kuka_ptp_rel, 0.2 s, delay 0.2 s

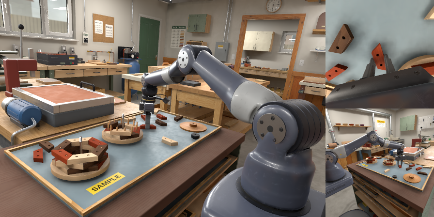R joints 20 77 29 0 74 -66, 685 -227 910, 0 0 -100, -72 69 0, 27. Torso joints 585. Base. Camera -10 536 1286, 60 -75 -27, -77 -64 7

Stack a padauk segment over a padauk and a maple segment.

PTP_REL {A1 -1.76, A2 -2.89, A3 0.45, A4 -0.21, A5 2.67, A6 10.07}
GRIP(0.0)
